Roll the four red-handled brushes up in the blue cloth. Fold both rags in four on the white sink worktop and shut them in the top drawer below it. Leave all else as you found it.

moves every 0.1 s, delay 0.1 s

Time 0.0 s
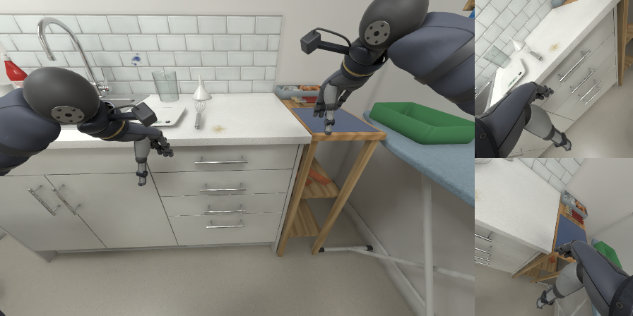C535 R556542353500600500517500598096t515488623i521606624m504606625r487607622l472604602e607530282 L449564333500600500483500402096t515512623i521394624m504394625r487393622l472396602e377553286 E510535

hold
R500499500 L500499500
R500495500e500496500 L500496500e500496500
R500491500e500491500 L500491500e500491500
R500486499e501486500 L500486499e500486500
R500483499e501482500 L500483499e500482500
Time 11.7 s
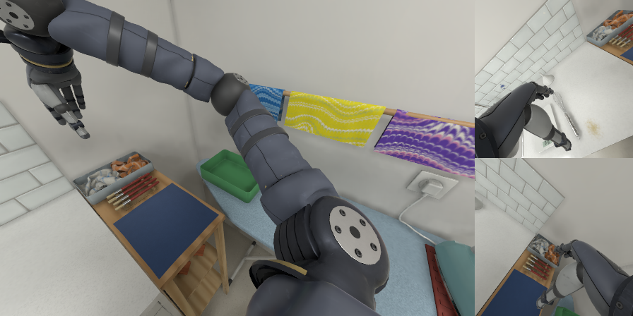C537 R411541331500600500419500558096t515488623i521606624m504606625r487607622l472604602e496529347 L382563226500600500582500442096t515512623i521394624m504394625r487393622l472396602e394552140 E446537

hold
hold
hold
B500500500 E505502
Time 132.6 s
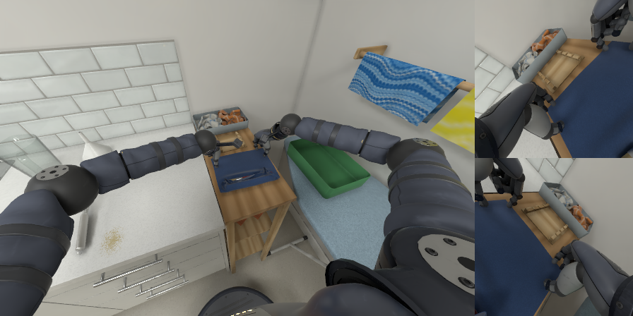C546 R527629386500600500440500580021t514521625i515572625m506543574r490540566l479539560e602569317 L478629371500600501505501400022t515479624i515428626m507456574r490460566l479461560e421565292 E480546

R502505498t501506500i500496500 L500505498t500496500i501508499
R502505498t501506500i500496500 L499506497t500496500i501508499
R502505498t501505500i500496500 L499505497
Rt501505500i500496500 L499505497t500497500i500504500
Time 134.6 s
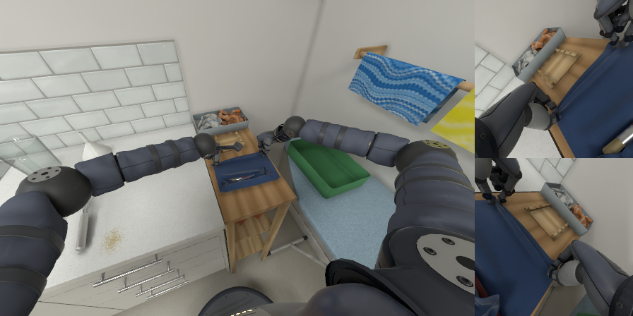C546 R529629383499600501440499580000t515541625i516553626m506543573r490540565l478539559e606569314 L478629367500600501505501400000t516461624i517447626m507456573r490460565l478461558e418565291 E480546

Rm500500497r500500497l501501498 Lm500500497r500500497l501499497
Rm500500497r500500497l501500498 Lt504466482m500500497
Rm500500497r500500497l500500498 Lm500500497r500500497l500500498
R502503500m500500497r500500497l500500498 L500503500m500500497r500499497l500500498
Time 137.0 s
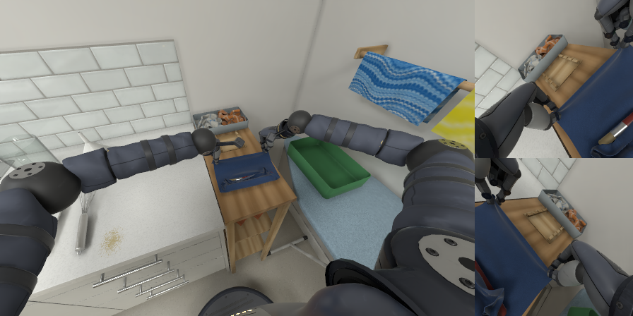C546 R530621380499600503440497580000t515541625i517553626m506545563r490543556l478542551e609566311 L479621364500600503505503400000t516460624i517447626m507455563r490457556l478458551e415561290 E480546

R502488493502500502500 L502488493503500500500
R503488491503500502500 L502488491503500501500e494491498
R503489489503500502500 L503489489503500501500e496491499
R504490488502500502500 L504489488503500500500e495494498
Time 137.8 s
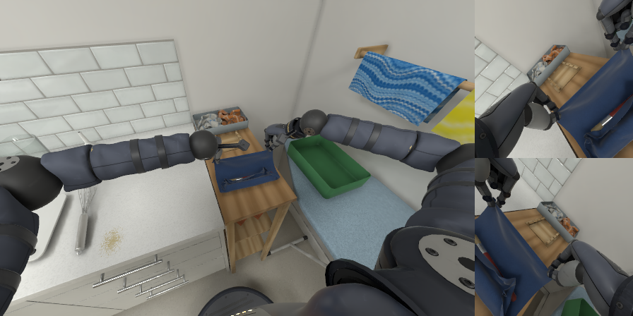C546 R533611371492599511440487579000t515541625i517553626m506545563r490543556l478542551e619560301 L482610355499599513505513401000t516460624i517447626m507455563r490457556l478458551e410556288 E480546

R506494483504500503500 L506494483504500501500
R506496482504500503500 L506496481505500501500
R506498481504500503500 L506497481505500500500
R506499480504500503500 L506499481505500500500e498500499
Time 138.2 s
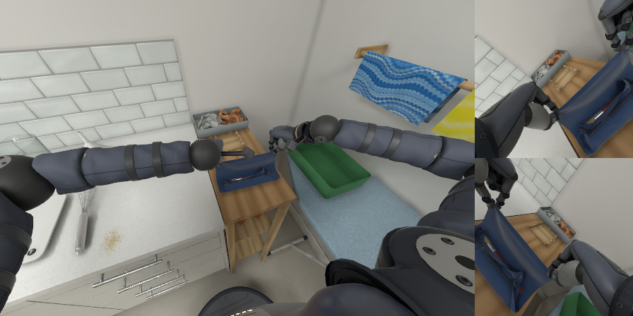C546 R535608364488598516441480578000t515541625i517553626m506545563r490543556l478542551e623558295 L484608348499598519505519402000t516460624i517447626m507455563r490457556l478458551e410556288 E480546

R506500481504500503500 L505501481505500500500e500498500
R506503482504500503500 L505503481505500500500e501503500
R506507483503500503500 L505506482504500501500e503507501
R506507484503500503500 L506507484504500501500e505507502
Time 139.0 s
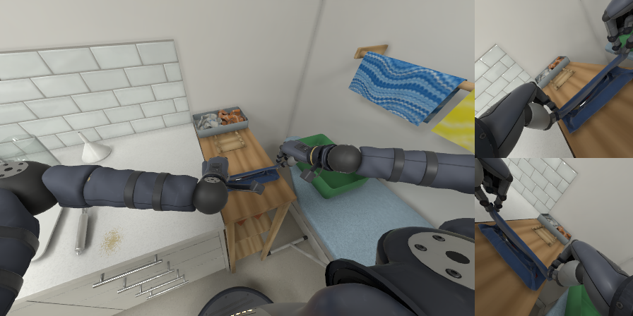C546 R539612350480594527444466575000t515541625i517552626m506545563r490543556l478542551e630551280 L489611334498594534505534406000t516460624i517447626m507455563r490457556l478458551e411560288 E480546

R503509490502500502500 L503509490503500500500
R503509491502500501500 L503510491503500501500
R502509491502500501500 L503509491
R502509492502500501500 L502508491502500500500
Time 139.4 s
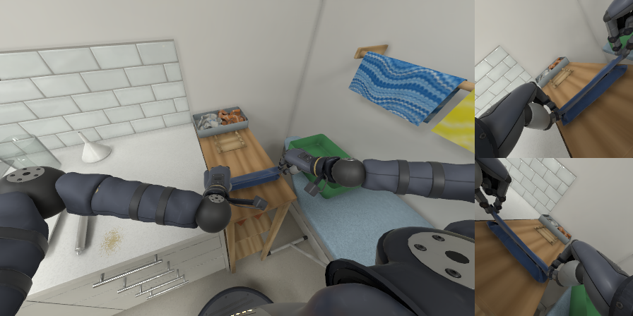C546 R541615346477593530445462574000t515541625i517552626m506545563r490543556l478542551e631550277 L490615329498593538505538408000t516460624i517447626m507455563r490457556l478458551e413564289 E480546

R502508493502500502500 L502508492502500500500
R502508493502500502500 L502508493502500500500
R502507493 L502507493502500500500e504504501
R502504496501500500500 L501504496e503501501
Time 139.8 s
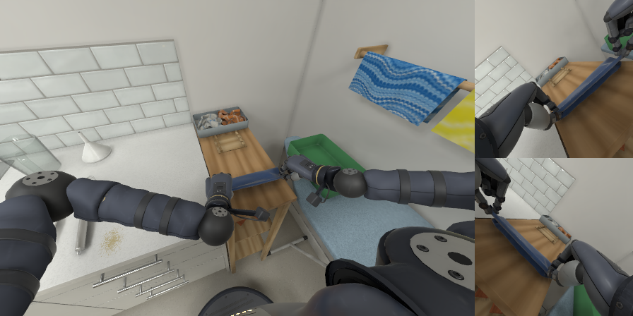C546 R542619342475591533446459573000t515541625i517552626m506545563r490543556l478542551e631550275 L491619326498591541505541409000t516460624i517447626m507455563r490457556l478458551e415567289 E480546

Le501501500
R500500500 L500500500
hold
L500501499
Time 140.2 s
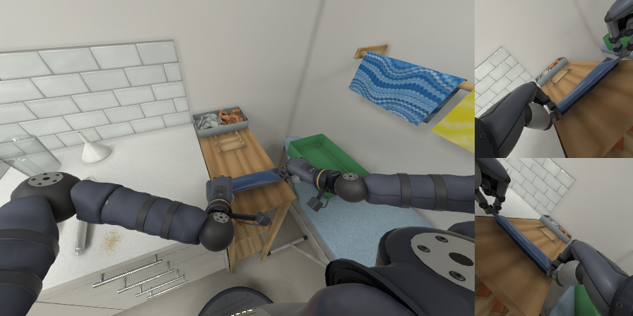C546 R542620341475591534446458573000t515541625i517552626m506545563r490543556l478542551e631550275 L491620325498591542505542409000t516460624i517447626m507455563r490457556l478458551e415568289 E480546

R500502498 L500502498
R500503497499499499500 L501504497499500500500
R500504496498499499500 L501505497498500500500
R501505496498500499500 L501505496
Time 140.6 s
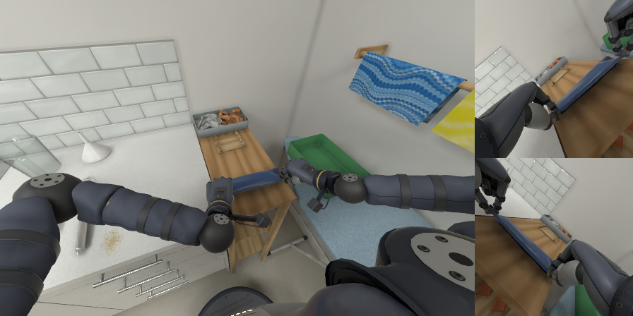C546 R542621341475591533445459573000t515541625i517552626m506545563r490543556l478542551e631550275 L492621324498591541505541409000t516460624i517447626m507455563r490457556l478458551e415568289 E480546

R501506496498500499500 L501505496498500499500
R501506495498500499500 L502506495e502500501
R502507495499500499500 L501507495498500500500e504501501
R502507496 L501507495
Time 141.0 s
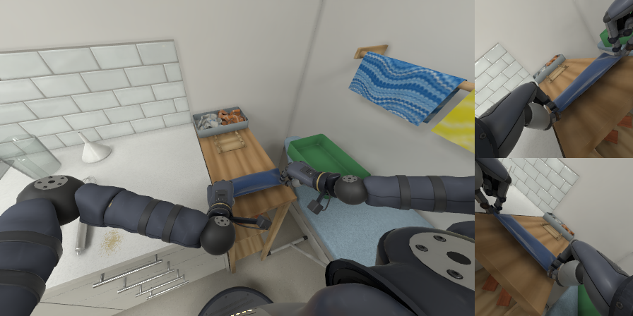C546 R543624339477592530444462574000t515541625i517552626m506545563r490543556l478542551e631550275 L493624322498592538505538408000t516460624i517447626m507455563r490457556l478458551e416570289 E480546

R501506497 L501507496
R500505497 L501507496
R500505497 L501506497
R501505497 L501504497
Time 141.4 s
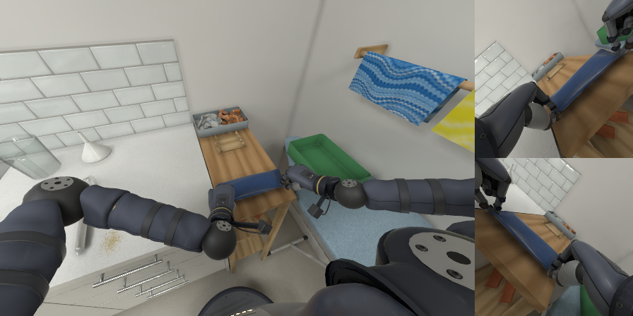C546 R543626337477592530444462574000t515541625i517552626m506545563r490543556l478542551e631551275 L493626321498593537505537407000t516460624i517447626m507455563r490457556l478458551e417571289 E480546

hold
hold
L500500500
hold
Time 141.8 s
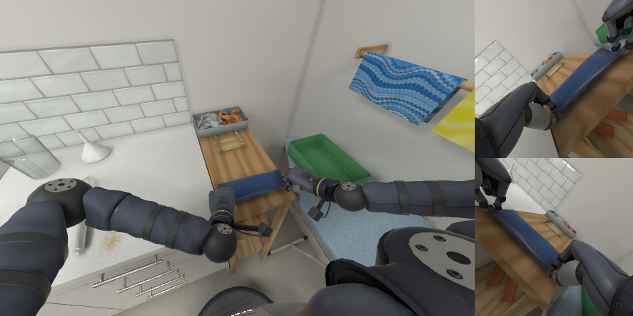C546 R543627337477592530444462574000t515541625i517552626m506545563r490543556l478542551e631551276 L493627320498593537505538407000t516460624i517447626m507455563r490457556l478458551e417572289 E480546

Rt504530485i506469483m500500501r500500501 Lt503471486i506532483m500500501r499501501l500500501
Rt502511494i502488494m500499505r500500503l500499501 Lt501489495i502512494m500501505r500502504l500500503
Rt500490499i499509499m500501507r500498507l500499505 Lt500509500i499491499m500500506r500503508l501502506
Rt500484500i498516499m500499509r500497508l501498507 Lt499515500i498484499m500501508r500501505l501502506
Rt500482501i498518500r500498506 Lt499517501i498482500m500502505
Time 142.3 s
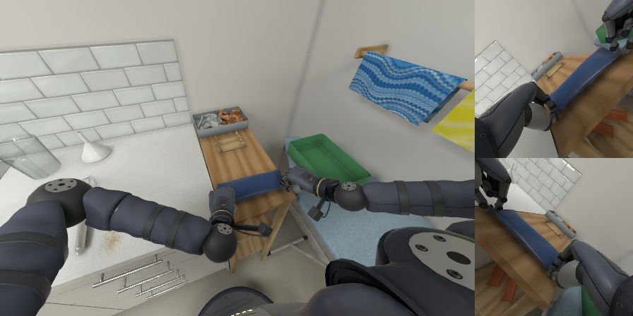C546 R543627337477593530444462574000t515540623i516554625m507544567r490542559l478541553e631551276 L493627320498593537505537407000t516461623i517446625m507456567r490459560l478459554e417572289 E480546

Rt500490501i499511501m500499504r500499503l501499503 Lt500510500i499490500m500501504r500500502l500501503
Ri500503500 Li500498500r500501503l500500502
Rt500496501i500499500r500500501l500500501 Lt500504501
Lt500504501m499499501r500500502
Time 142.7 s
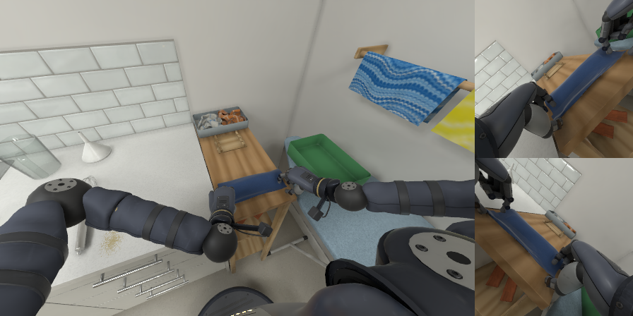C546 R543627337477592530444462574015t515527624i515570625m507544574r490540566l479539559e631551276 L493627320498593538505538407015t515474623i515430625m507457573r490460565l478461559e417572289 E480546

hold
Rt500495500 Lt500505501
hold
hold
Rt500495501 Lt500506501
Rt501495501
hold
hold
Rt501494502 Lt500507501
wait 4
Rt500493501
Lt500507502
hold
hold
Lt500508501
Rt500492501
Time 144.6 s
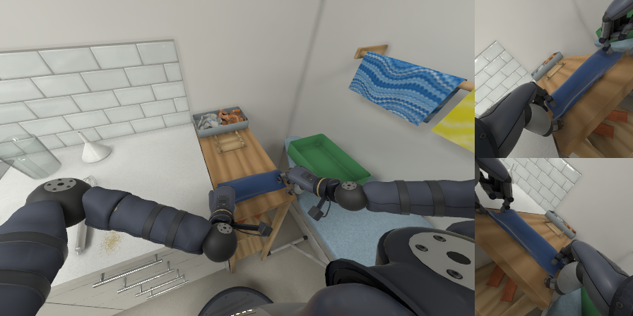C546 R543627337477592530444462574016t515526625i515569625m507544574r490540566l479539559e631551276 L493627320498593538505538407016t515475625i515431625m506457574r490460566l478461560e417572289 E480546

hold
R500498500 L499497499
R500491500 L498488499
R499485500t500494500 L496481500
R499483500t500502499 L494479500t500496499e494486500
R499485500499501499500t500506499 L491483500501503500500t500494499e488483498
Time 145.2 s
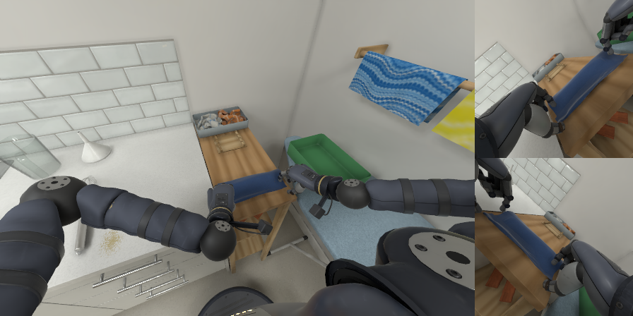C546 R543623337477593530444462574023t515518625i515569625m507544574r490540566l479539559e631549274 L492622320498593537505537407023t515482626i515431625m506457574r490460566l478461560e416570289 E480546

R498487499 L488488501501507500500
R496489500497502498500 L483492502501510500500t500497499
R494492500495502497500 L480494502502512499500
R492495498493503495500t500501500 L478495502502514499500
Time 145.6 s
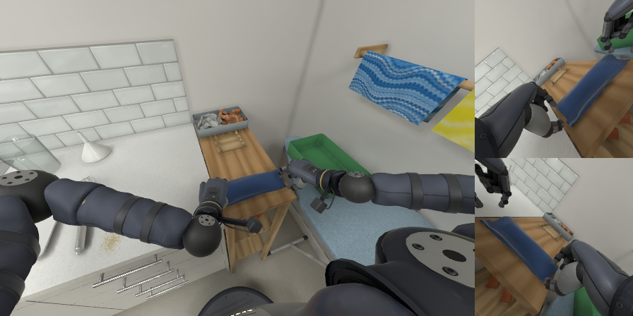C546 R543618337479594528445465576018t515524625i515569625m507544574r490540566l479539559e632547272 L487616320501592538497539408017t515476625i515431625m506456574r490460566l478461560e407563286 E480546

R492497498493504495500 L477495503502514499500e460483473
R492498498492504495500 L475495503502514500500e462482470
R492498498492504495500 L475495503502515500500e462483466
R491498498492504495500e496506510 L475496504502516499500e465484463
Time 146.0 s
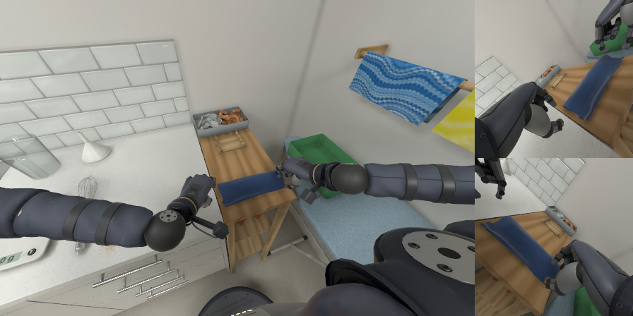C546 R539616335488598517447479582017t515524625i515569625m507544574r490540566l479539559e630551280 L477614322511591540476542412017t515475624i515431625m506456574r490460566l478461560e387554271 E480546

R491497498491504494500 L475497506502516499500
R490498497491504494500 L478499508502516499500
R489498498491504494500 L482501512501517499500
R489499498491505495500e486514527 L485503514501517498500
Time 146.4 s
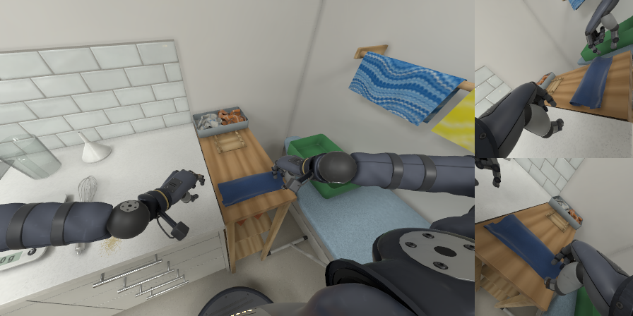C546 R536615334497600505451494587017t515524625i515569625m507544574r490540566l479539559e626557289 L467613325521589539456545422017t515475624i515431625m506456574r490460566l478461560e376550258 E480546

R487499497492505495500 L486502515501516498500
R485499497492505496500 L487503514501515499500
R484500496492505496500 L487502513501515499500
R485500496492505497500 L488503512500515498500
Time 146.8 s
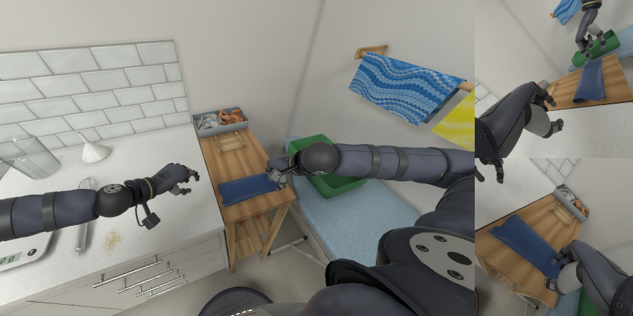C546 R530615332503600492458508590017t515525625i515569625m507544574r490540566l479539559e618563301 L461615331531589534440546435017t515475624i515431625m506456574r490460566l478461560e374551254 E480546

R486500496493504497500 L488503511500514498500
R487500497493504497500 L489502511501512499500
R487500497493504497500 L490502510501511499500
R488500497494503497500 L491502509501511499500
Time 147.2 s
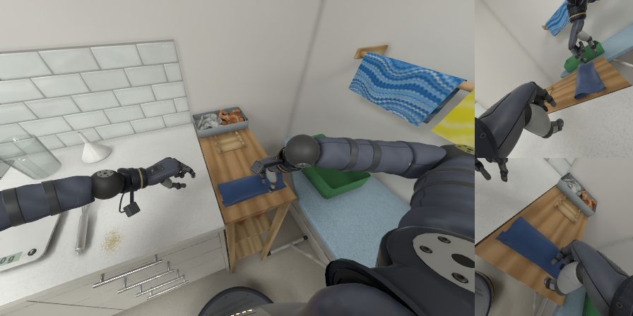C546 R525615330507598483464519591017t515525625i515569625m507544574r490540566l479539559e612566308 L457616335539588529430548447017t515475624i515431625m506456574r490460566l478461560e374553254 E480546

R489500497495503498500 L491502509501510499500
R490500497495503498500 L492502509501509499500
R490500497495503498500 L493502509500509500500
R492500497496502498500 L495501507500507500500
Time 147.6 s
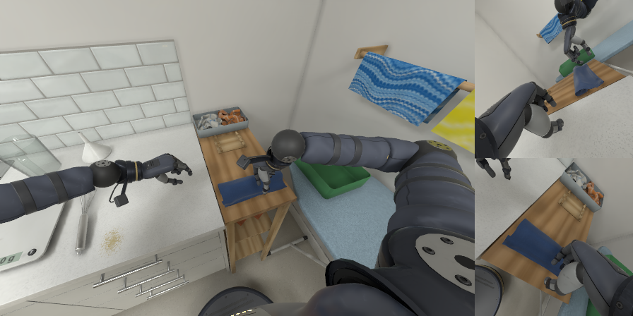C546 R520615329509596474469528591017t515525625i515569625m507544574r490540566l479539559e605569314 L453617339544587524424550459017t515475624i515431625m506456574r490460566l478461560e376556257 E480546

L497500503
hold
hold
hold
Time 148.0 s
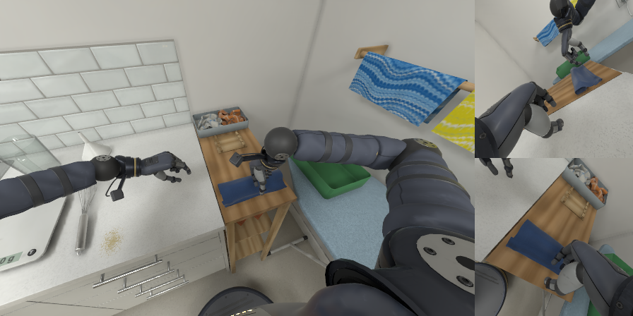C546 R518615328510595470471531590017t515525625i515569625m507544574r490540566l479539559e602570316 L452617340545587521421550463017t515475624i515431625m506456574r490460566l478461560e378557259 E480546

hold
hold
Rt500495501i500506502m499500505r500500501
Rt500484502i501518502m499504522r500499515l501497507
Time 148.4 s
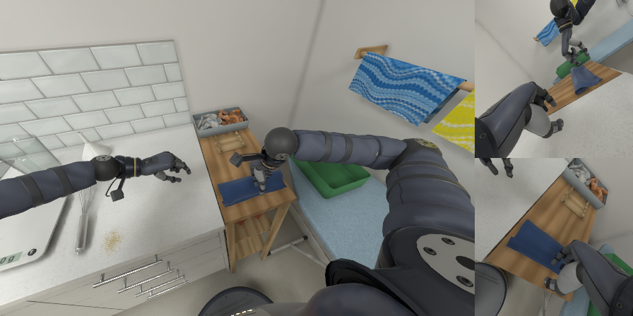C546 R518615328510595470471531590017t515525625i515569625m507544574r490540566l479539559e602570316 L452617340545587521421550463017t515475624i515431625m506456574r490460566l478461560e378557259 E480546

Rt500472500i501528500m497526543r498510540l501501528
Rt500470497i503527497m496549542r497543552l496527546
Rt500479497i506518497m498556525r496567536l491561535
Rm501533507r500548513l493560512
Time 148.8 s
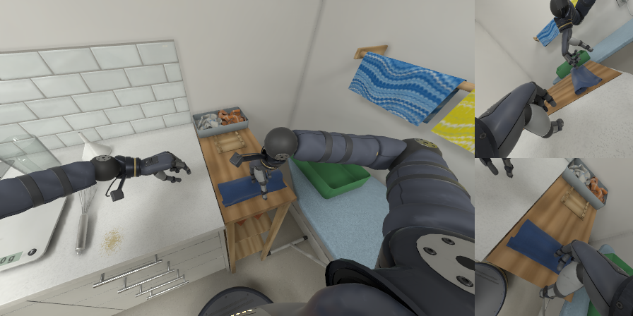C546 R518615328510595470471531590070t515498625i516598626m503568618r488552609l479542591e602570317 L452617340545587521421550463017t515475624i515431625m506456574r490460566l478461560e378557260 E480546

Rm502517500r501522499l497534496
Rr501509498l501511496
Rl501505498
Rt500510501i500491501m500494500r500495500l500499500
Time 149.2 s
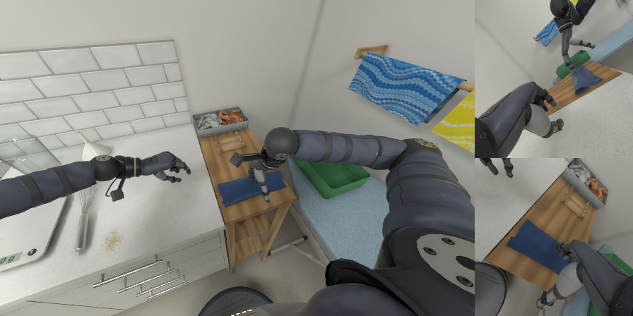C546 R518615328510595470471531590096t515488623i521606624m504606625r488604622l472602604e602570316 L452617340545587521421550463017t515475624i515431625m506456574r490460566l478461560e378557259 E480546

R500501500t500517501i500484501m500488500r500488500l500492504
R500503500t500515501i500485501m500488500r500488500l500494503e502498500
R500505500t500511500i500488500m500488500r500489500l500495502
R500504501t500506500i500494500m500490500r500495500l500490503
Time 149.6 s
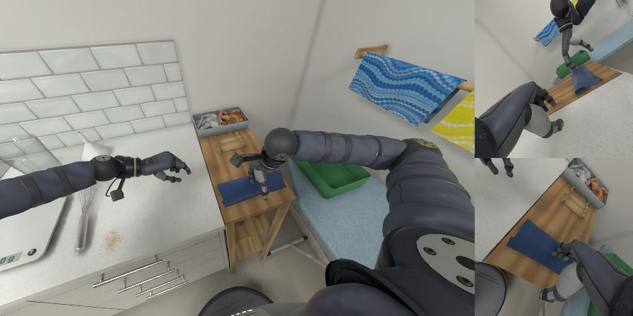C546 R518616328510595470471531590075t515503624i521591625m504595625r488594622l472597606e602569316 L452617340545587521421550463017t515475624i515431625m506456574r490460566l478461560e378557259 E480546

R500505500i500497500m500495500r500495500l500494502
R500506500t500503500i500499500m499500500r500496500l500497500
R500506500t500507500i500496500m499500500
R500506500500500501500t500500501i500499500
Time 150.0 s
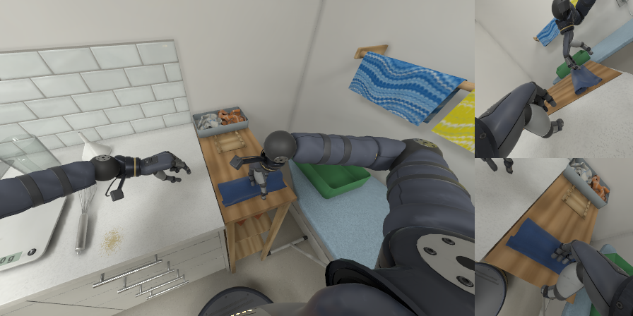C546 R518618328510595470471531590062t515509624i521585625m504587625r488587622l473585610e602570316 L452617340545587521421550463017t515475624i515431625m506456574r490460566l478461560e378557259 E480546

R500506500t500498500i500501500m500498500
R501506500
R501505500
R500505499
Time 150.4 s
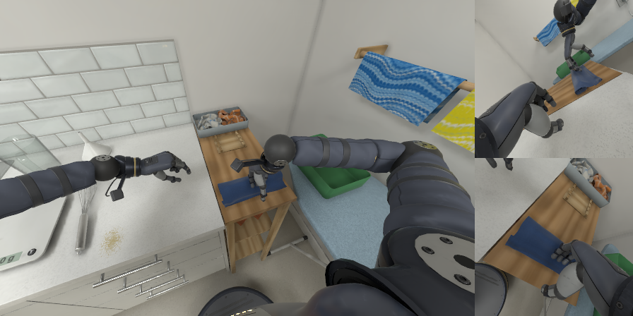C546 R518621328509595470471531590060t515509625i521584625m503586625r488585622l474583611e602571316 L452617340545587521421550463017t515475624i515431625m506456574r490460566l478461560e378557259 E480546

R500504499
R500503500
R500502500
R500501500
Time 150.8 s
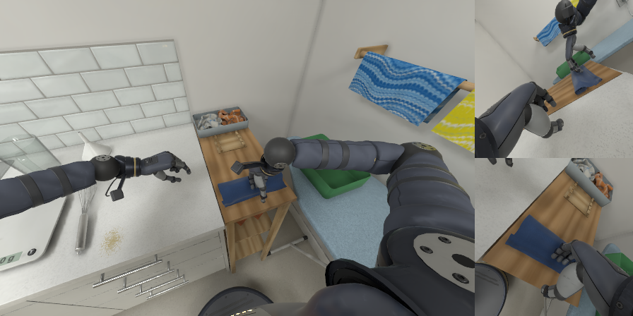C546 R518622328509595470471531590061t515509624i521585625m504585625r488585622l474583611e603571315 L452617340545587521421550463017t515475624i515431625m506456574r490460566l478461560e378557259 E480546

hold
hold
R500501499502500501500
R501503498504500501500
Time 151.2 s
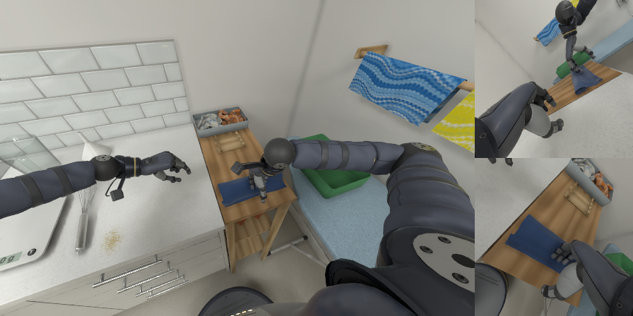C546 R518623328509595471471531591061t515509624i521585625m504585625r488585622l474583611e603572315 L452617340545587521421550463017t515475624i515431625m506456574r490460566l478461560e378557259 E480546

R501505498506500501500
R501506497506500502500
R501506497506500502500
R501505497507500502500
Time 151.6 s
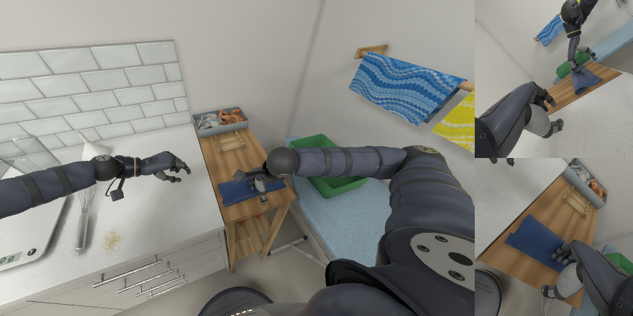C546 R519625327507598480470521593061t515509624i521585625m504585625r488585622l474583611e605573313 L452617340545587521421550463017t515475624i515431625m506456574r490460566l478461560e378557259 E480546

R500505498506500502500
R500504498505500502500
hold
hold
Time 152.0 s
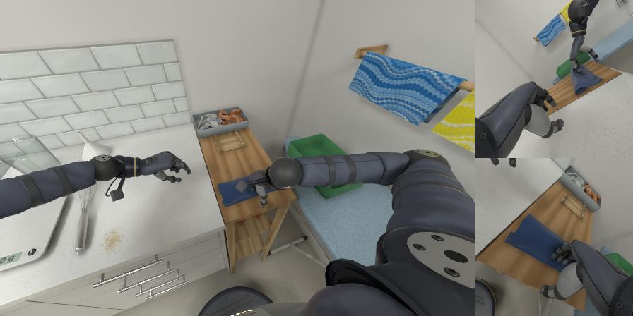C546 R519627327504599487470514594061t515509624i521585625m504585625r488585622l474583611e606574312 L452617340545587521421550463017t515475624i515431625m506456574r490460566l478461560e378557259 E480546

hold
R500500499499500500500
R501500497498500499500
R502499496498500499500
R502499495498500499500
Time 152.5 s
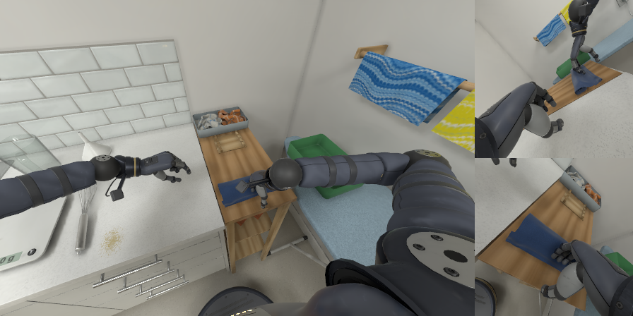C546 R519627326505599486470515594061t515509624i521585625m504585625r488585622l474583611e606574312 L452617340545587521421550463017t515475624i515431625m506456574r490460566l478461560e378557259 E480546

R502499495497500499500
R501499495497500499500
R502499495497500499500
R502499494497500499500
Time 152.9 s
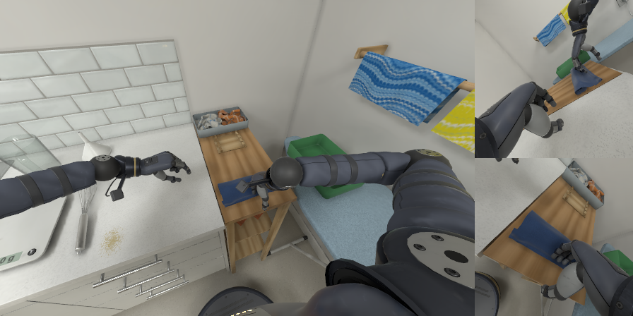C546 R520627324506598482470519593061t515509624i521585625m504585625r488585622l474583611e606574312 L452617340545587521421550463017t515475624i515431625m506456574r490460566l478461560e378557259 E480546

R502499495497500499500
R502499495497500499500
R501500496497500499500
R501500497
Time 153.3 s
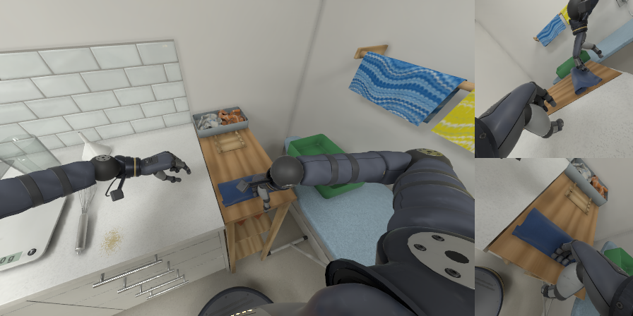C546 R521626321508597477470524592061t515509624i521585625m504585625r488585622l474583611e606573312 L452617340545587521421550463017t515475624i515431625m506456574r490460566l478461560e378557259 E480546

R501500498499500500500
hold
hold
hold
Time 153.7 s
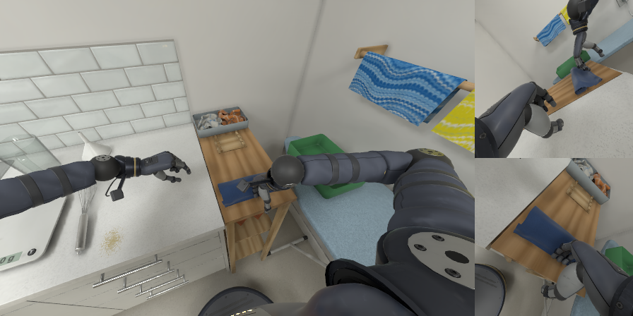C546 R521626320508597476470526592061t515509624i521585625m504585625r488585622l474583611e606573312 L452617340545587521421550463017t515475624i515431625m506456574r490460566l478461560e378557259 E480546

R499499502501500500500
R498498504502500501500
R497497506503500501500
R498497506504500501500
R498499506504500501500
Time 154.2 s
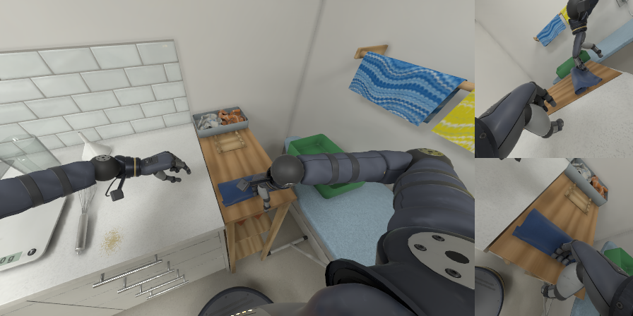C546 R520626322507597478470523593061t515509624i521585625m504585625r488585622l474583611e606573312 L452617340545587521421550463017t515475624i515431625m506456574r490460566l478461560e378557259 E480546

R497501506505500502500
R497502506504500502500
R498503505503500501500
R499504505502500500500
